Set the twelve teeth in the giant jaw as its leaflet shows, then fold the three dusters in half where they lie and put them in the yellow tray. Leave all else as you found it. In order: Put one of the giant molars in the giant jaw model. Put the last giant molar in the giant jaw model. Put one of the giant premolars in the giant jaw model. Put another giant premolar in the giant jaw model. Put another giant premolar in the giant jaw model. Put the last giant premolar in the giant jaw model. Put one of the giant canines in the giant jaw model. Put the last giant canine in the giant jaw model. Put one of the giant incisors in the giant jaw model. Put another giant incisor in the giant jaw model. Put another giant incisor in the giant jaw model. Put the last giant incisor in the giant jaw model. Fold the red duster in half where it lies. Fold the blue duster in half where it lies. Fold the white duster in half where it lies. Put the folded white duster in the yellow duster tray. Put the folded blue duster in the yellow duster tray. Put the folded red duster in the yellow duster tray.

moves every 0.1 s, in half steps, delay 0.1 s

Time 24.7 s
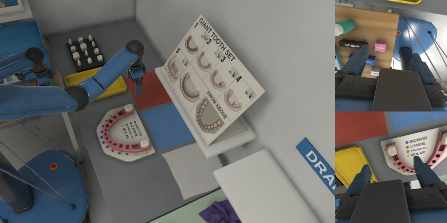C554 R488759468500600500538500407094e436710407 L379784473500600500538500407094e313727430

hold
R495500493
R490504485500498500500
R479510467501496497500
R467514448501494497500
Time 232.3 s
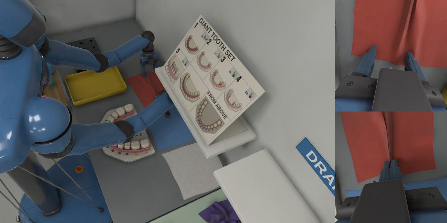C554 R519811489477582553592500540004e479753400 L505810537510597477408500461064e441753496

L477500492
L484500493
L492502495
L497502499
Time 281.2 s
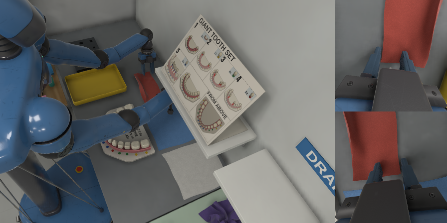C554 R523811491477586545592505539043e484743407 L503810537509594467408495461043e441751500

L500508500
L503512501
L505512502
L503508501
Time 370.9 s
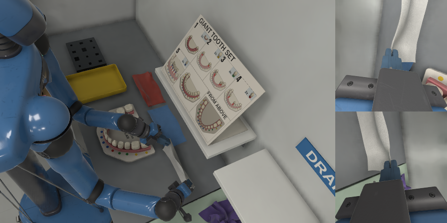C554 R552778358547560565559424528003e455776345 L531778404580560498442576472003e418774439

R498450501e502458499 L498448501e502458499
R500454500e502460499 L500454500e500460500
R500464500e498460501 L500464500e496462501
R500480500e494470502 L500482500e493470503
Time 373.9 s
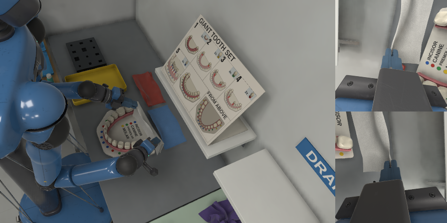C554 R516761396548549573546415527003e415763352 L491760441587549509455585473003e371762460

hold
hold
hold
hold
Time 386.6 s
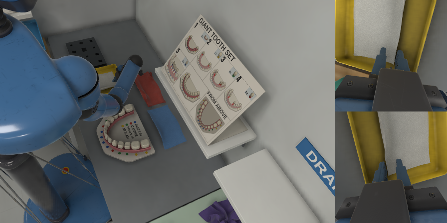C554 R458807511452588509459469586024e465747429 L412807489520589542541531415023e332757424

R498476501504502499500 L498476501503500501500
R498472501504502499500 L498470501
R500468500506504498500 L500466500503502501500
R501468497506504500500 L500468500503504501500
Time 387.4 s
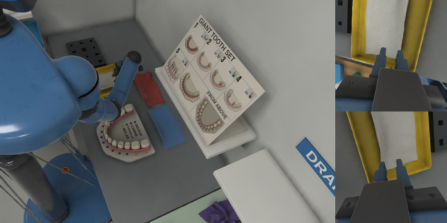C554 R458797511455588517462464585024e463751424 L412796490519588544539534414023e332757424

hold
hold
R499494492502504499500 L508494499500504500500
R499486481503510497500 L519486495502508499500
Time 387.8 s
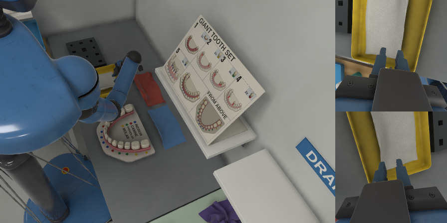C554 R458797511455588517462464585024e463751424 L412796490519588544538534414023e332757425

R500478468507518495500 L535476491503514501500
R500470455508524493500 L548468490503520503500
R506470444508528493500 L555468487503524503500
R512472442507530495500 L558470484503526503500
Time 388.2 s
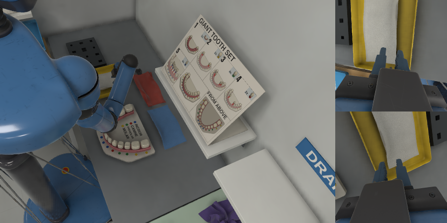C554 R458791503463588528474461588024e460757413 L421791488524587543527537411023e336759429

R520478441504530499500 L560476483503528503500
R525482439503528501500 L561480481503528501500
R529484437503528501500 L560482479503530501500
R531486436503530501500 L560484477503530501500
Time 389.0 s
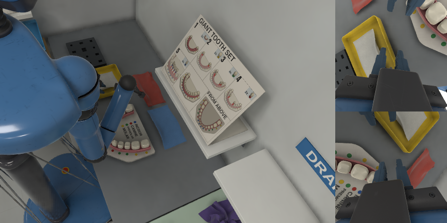C554 R471783474482587546516456588024e452765382 L448783479539586533485541410023e354764440

R540500433498530501500 L563498480500530500500
R545502433499530503500 L566500481498530501500
R551502433497530503500 L568500482498530501500
R556502433498528505500 L570502481498530501500
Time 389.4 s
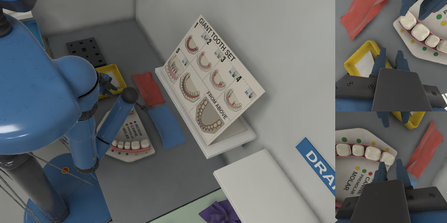C554 R481783459492587549537457583024e446765370 L463783474545587523464540416023e364765443

R560504434497526508500 L570502481496530501500
R563504435497526508500 L569502484494530502500
R562504437497528508500 L567504485494530502500
R562506439495526508500 L563506486494528502500
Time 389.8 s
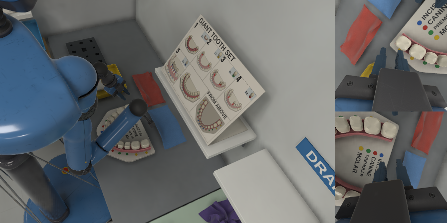C554 R494784444497587549556461573024e440764368 L478783470547588509444537426023e378764447

R562508444495526508500 L560506488495528504500
R561512448495526510500 L558508490495528504500
R566520449496526512500 L558518490494526507500
R568528450494526513500 L558528490491526510500
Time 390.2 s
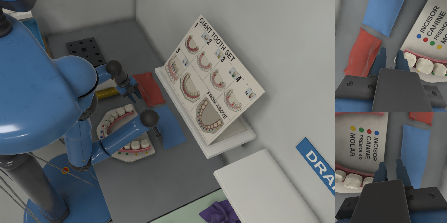C554 R508786432499588547572468561024e440764372 L492786468544590496428532438023e392761450

R568536454493524516500 L557534493490528513500
R565542458491524516500 L552538495491526514500
R553542466491520516500 L541540495491520516500
R537540475493516516500 L528540495493514516500
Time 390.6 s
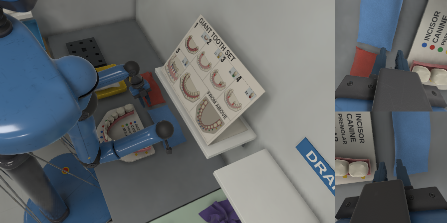C554 R522794422497590543586481548024e449765377 L504794466532593481414520452023e408754455

R525538482494512513500 L516538498494510513500
R515536488494508511500 L509536496494508511500
R509534495494506511500 L504534499494506511500
R507532497494504511500 L503530501495504510500
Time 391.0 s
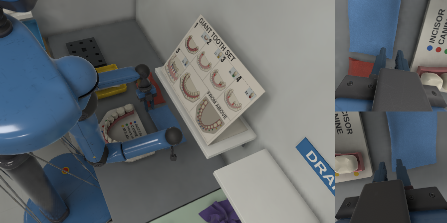C554 R527803418490592539591492541024e456765379 L508803465520594474409508459023e418746459

R503524497495502508500 L502522499497502508500
R502514499 L502514499498500505500
R500506500 L500506500
R499500498500500500500
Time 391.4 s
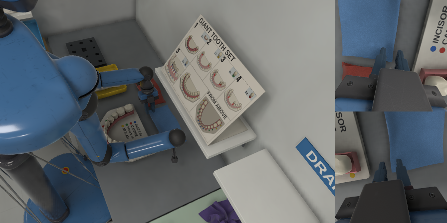C554 R528808418486592537592498540024e459765379 L509807466515595471409502460023e423742460

hold
hold
R503506503 L500506500
R504510505 L502512499
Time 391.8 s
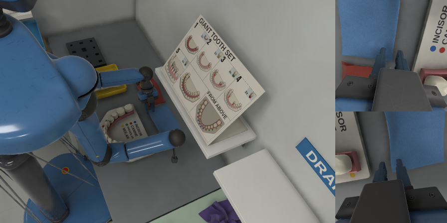C554 R528808418486592537592498540024e459765379 L508808466515595471409502459023e423742460

R503512503 L502514499
R503512501 L500512500
R502510499 L498510501
R500508500 L500508500
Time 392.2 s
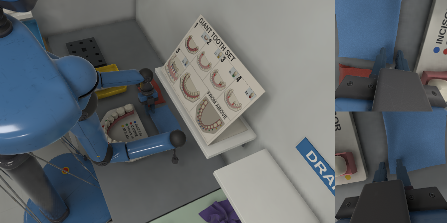C554 R529811418486592537592498540024e460765380 L509811465515595471409502459023e424741460

R500506500 L500508500
R500504500 L500506500
R500504500
L502504499
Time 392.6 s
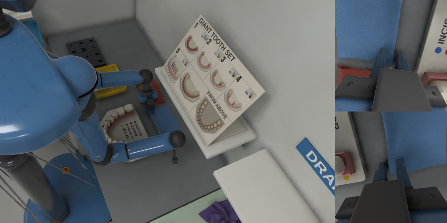C554 R529812418486592537592498540024e460765380 L509812465515595471409502459023e424741461

R503504501 L503504501
R505504502 L504504500
R506504504 L505504502
R508504503 L507504502
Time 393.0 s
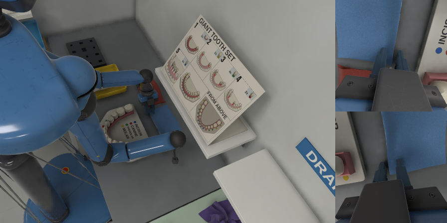C554 R530812419486592537592498540023e460765380 L509812466515595471409502459023e425740461

R508504503 L507504502
R508504503 L505504502
hold
hold
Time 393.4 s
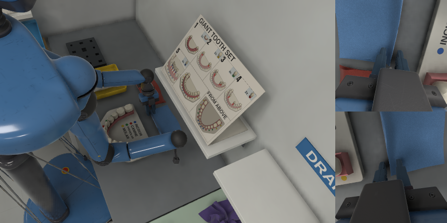C554 R531812419486592537592498540023e461764380 L510812466515595471409502460023e426739461

hold
R503504503500500500497 L503504501500500500497
L503504503
R505504502 L505504502
R505504502 L505502502
R505504502 L503502503501500502497
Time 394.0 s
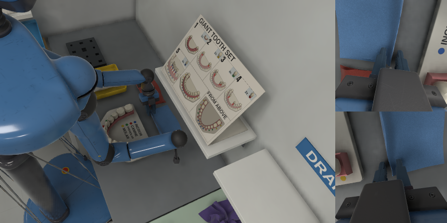C554 R531812419486592537592498540023e462764380 L510812466515595471409503460021e427739461

R503504501499500503497 L503502501501500502497
R503504503 L503502501500500500497
R503502501500500500497 L503502501500500500497
L501502502500500500497
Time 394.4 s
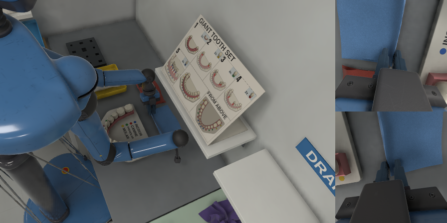C554 R532812420486592536592499540016e463764380 L511812466515595471409502460015e428738462

R500504500500500500497 L500502500500500500497
R498502501 L497502499500500500497
R496502500499500503497
L497502499498500501497
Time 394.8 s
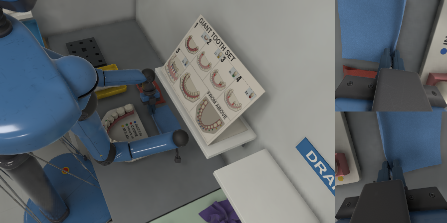C554 R532811420486592537592498540011e463764380 L511812467515595472409503460009e428738462

R497502499500500500497
L497502499
R497502499
L497502499501500502497
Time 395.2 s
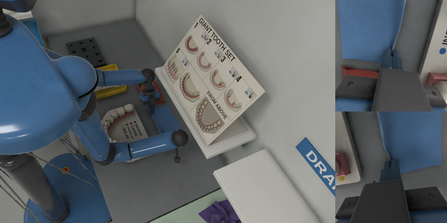C554 R532812420486592536592498540003e462764380 L511812466515594471409502460003e427738462

R497502499
R497502499501500502507 L499502498500500500500
L499502498500500500507
hold
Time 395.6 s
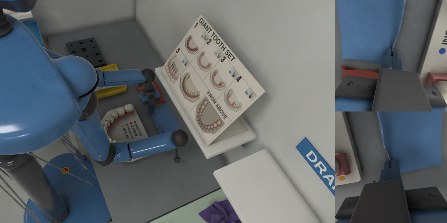C554 R532811420486592537592498540002e462764380 L511812466515595471409502460002e427738461

hold
hold
hold
hold
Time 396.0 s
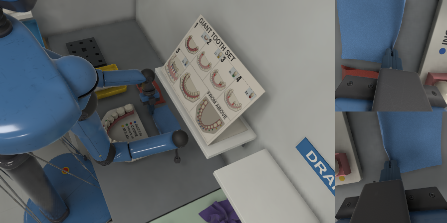C554 R532811420486592537592498540003e462764380 L511812466515595471409502460003e427738461

hold
R497498499500498496500 L500496500502498495500
R497494499503496490500 L500490500505496490500
R498480501507498484500 L502478499506496483500
R501468502510500477500 L502468499508498477500
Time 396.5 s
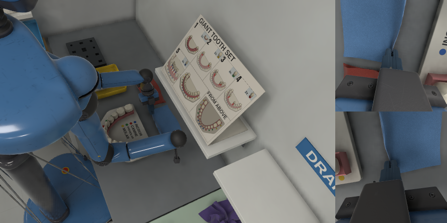C554 R531810419490592538591493542003e460765380 L511810466520594474410508458003e424742460

R500462500511500474500 L502462499512500476500
R503460501512500476500 L503458501512500476500
R503458501511500479500 L503456501510500477500
R503454501509500479500 L502454499509500479500
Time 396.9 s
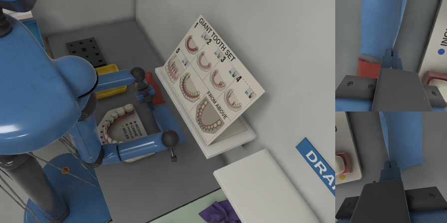C554 R532802420507588546587473540003e452765378 L511801467538591482413528459003e413750456

R500452500508500482500 L500452500508500482500
R497448499507500484500 L497450499507500484500
R497446499508500486500 L497446497506502487500
R496444500506500489500 L497444497506502487500
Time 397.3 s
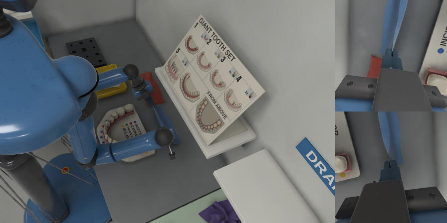C554 R532790420518584551583459538003e446765377 L511790466549586488418542461003e406754454

R494446500505498490500 L492446501505500490500
R491446504505498490500 L487446505505498490500
R484444515505496492500 L478444511505496492500
R478444526505494492500 L469446519503494492500
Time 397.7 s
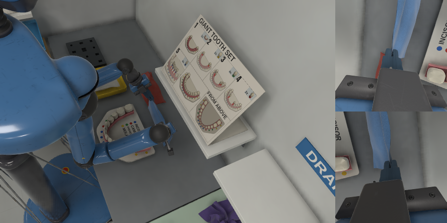C554 R530778420525580555579451537003e444765376 L509778467557582491422550463003e403756453

R474450532505492492500 L463450525503492492500
R471460537505490492500 L457460527505490492500
R468468540505488490500 L451468530505488490500
R467474543506486489500 L446476532506486489500
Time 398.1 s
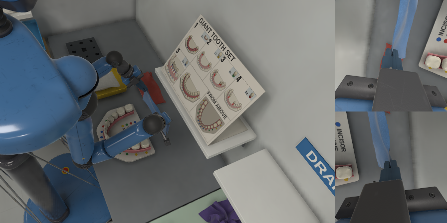C554 R524768428526576559572444540003e443765376 L500768472562578498428556460003e397759453

R463478549508482488500 L440480534508484488500
R459482555510480487500 L434482534508482488500
R456486558509480490500 L428484536508480488500
R457486562509478490500 L426488537508478488500
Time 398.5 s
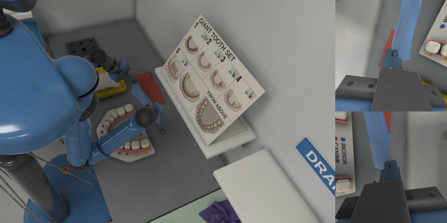C554 R515764439524570567561435546003e439764373 L485763480569572511439565454003e384763450

R460490563509478490500 L431494538507478491500
R460496563508478493500 L434498539508478493500
R461500566508478493500 L436500540509478495500
R463502570509478495500 L438502539507476495500
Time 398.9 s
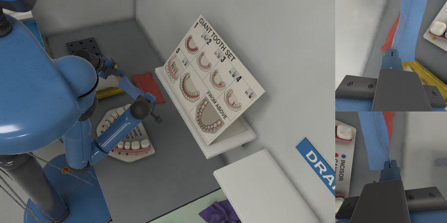C554 R506762453517565574548429551003e439764370 L469762488570566527452572449003e368765445

R463504570507476495500 L439504541507476495500
R464506572507476495500 L439504541507478495500
R464506574507476497500 L439506541507476495500
R464506574506476498500 L441506540505476496500
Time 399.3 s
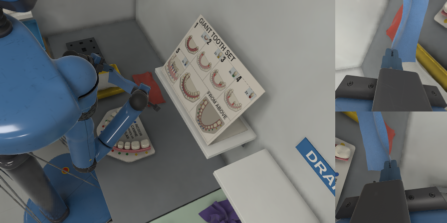C554 R497763469506560580536424555003e444765371 L456762498567562542464576446003e357765439

R464506574504476499500 L441508536504476499500
R464506572504476499500 L442508533504474499500
R463508570500474500500 L444506528502472499500
R462508568496472501500 L445508524498472501500
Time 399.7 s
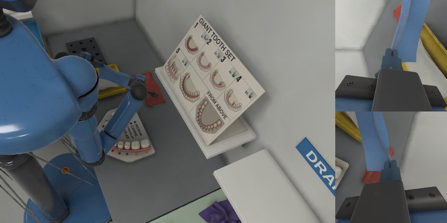C554 R489764486491558581524422558003e451765378 L442764505558559556477578442003e349763432

R460506567494472502500 L444508522494472502500
R460508567492472501500 L445508519491472504500
R458508568488470502500 L446510517488470502500
R456508564486470503500 L448510516486470503500
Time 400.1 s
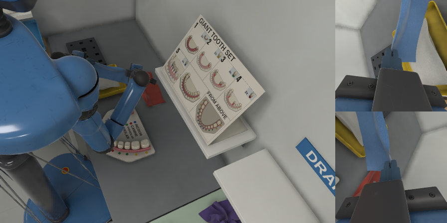C554 R480766501473562574512426566003e459764392 L430766510544563564489574434003e346762429

R457510560487472501500 L451510513488472502500
R456510558489472500500 L454510507489472500500
R454508552491472499500 L457510504491472499500
R454508548493474498500 L458512501492474501500
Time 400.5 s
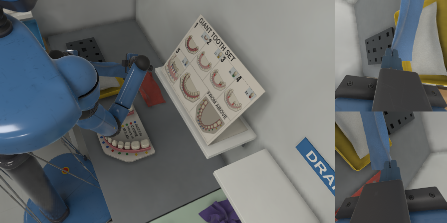C554 R470769515458568560496433574003e465758409 L419768512530569566504568427003e346762428

R455510545496476500500 L460512501494474500500
R454510542496476500500 L461512500496474500500
R455510539496476500500 L463512497496476500500
R454512537495476498500 L464512497495476498500
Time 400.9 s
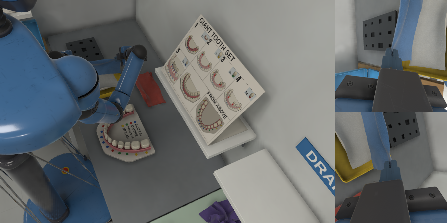C554 R459771525447571547481436575003e466752422 L410771512517572567519564426003e344761426

R455512533497478497500 L466512496495476498500
R459510527497480499500 L470512495497478499500
R469508519498484501500 L478510493498486501500
R481504512500490500500 L487506494498492501500
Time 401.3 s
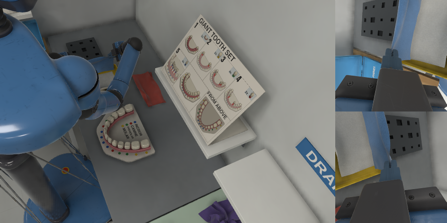C554 R449774531441572536468438572003e465745433 L403774511506574567533562429003e343760425

hold
R500500500 L499500498500498500500
L500498500
hold
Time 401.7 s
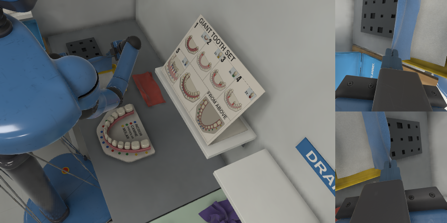C554 R448775532440572534466438571003e464743435 L402774510504574567535562429003e342760425

hold
hold
hold
hold
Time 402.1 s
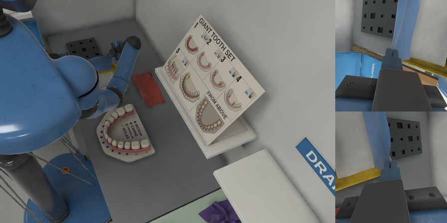C554 R448775532440572534466438571003e464743435 L402774511504574567534562429003e342760425

hold
hold
hold
R498504501 L500504500
R499510503 L498510501
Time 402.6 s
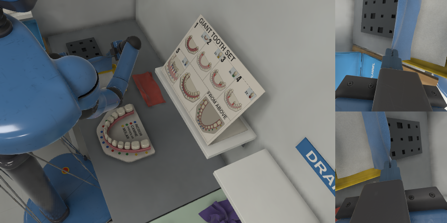C554 R448775532440572534466438571003e464743435 L402774511504574567534562429003e342760425

R498518505503500501500 L497518503503500501500
R497522508 L497524508504500500500
R495524508504500500500 L495526510504500500500
R497522508504500500500 L497524508503500503500
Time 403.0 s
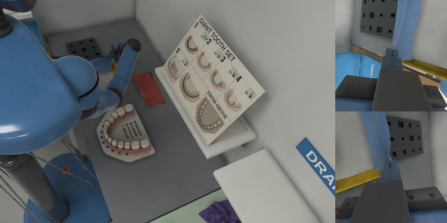C554 R447779534439571535467437570003e464743435 L401779512504573568534563430003e341759423

R502522495 L502520495
R508516482 L508516482
R511512474 L511512474499500498500
R514510471 L514510469
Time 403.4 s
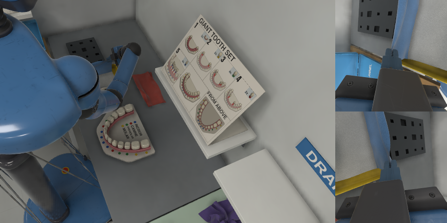C554 R448783532439571536467436569003e464744434 L402783510503572569533564431003e339759423

R516510468496500500500 L514510469497500497500
R513510467493500498500 L516510468495500498500
R514512469492500497500 L516512468492500497500
R514516471492500495500 L514516471490500495500
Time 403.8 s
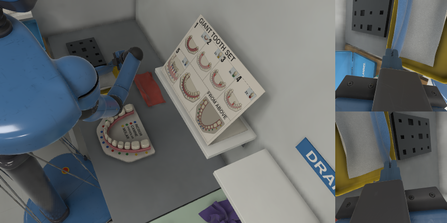C554 R451786525440572534466439571003e465748429 L406786503504574567535562430003e334758426

R513518472490500495500 L513518473490500495500
R511518474490500495500 L511518474490500495500
R510514481492498495500 L509514479490500497500
R506508487494498496500 L506510489493500498500
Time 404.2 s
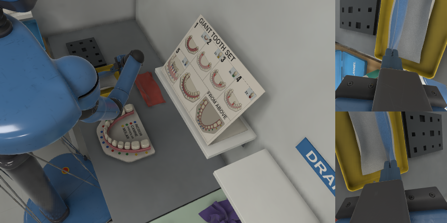C554 R454790519443577529464445576003e465750426 L408789497507579561537555425003e333758429

R502504495497500499500 L502504495497500497500
hold
hold
L500500500
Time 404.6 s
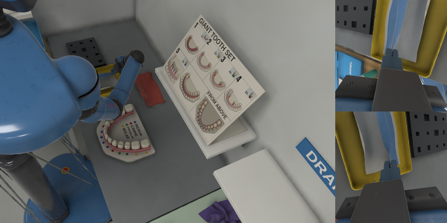C554 R455791518444578527463447576003e465750426 L409790496508580560537553424003e333758429

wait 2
R501504497497500499500 L503504497
R503510492 L503508492497500499500
R506516487495500498500 L506516487492500497500
R508522482490500495500 L508524482490500495500
